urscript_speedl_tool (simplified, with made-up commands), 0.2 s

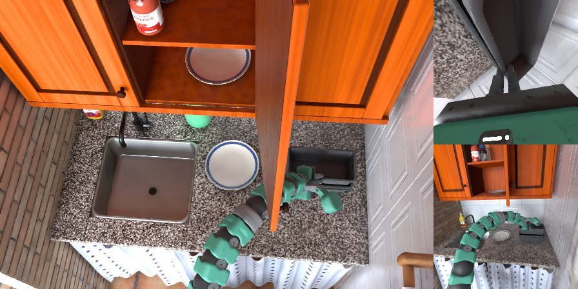R 255 1671 661, 61 69 39, 8 -55 83, 10. Camera 1844, -6 90 44, 100 7 0

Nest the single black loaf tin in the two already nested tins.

speedl(in_tool([0.003, 0.005, 0.002, 0.00, 0.00, 0.00]), a=5)
rq_move(255)
